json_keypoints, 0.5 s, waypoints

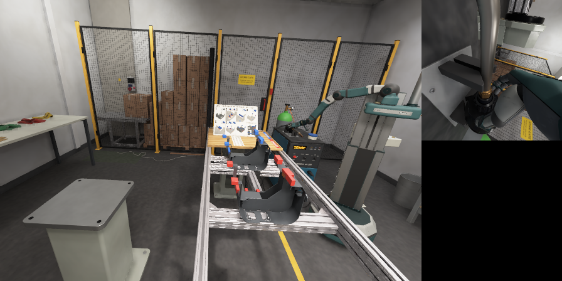R -207 -683 4, -75 -40 -53, 51 -86 -6, 68, tips 15 5 124, 21 88 125, 4 88 125. Base. Camera 2026 -226 517, -75 -56 -34, -61 79 5
{"arm": {"points": [-117.5, -635.1, 67.5, -229.4, -645.3, 6.7, -184.8, -721.0, 1.0], "thumb": [15.4, 5.2, 124.0], "index": [20.9, 88.1, 125.2], "middle": [3.9, 88.3, 125.0]}, "base": [0.0, 0.0, 0.000]}

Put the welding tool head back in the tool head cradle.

{"arm": {"points": [-122.7, -649.3, 71.0, -232.6, -648.3, 6.0, -185.0, -718.9, -16.1], "thumb": [15.3, 5.3, 124.0], "index": [20.9, 87.7, 125.2], "middle": [4.4, 87.1, 125.1]}}
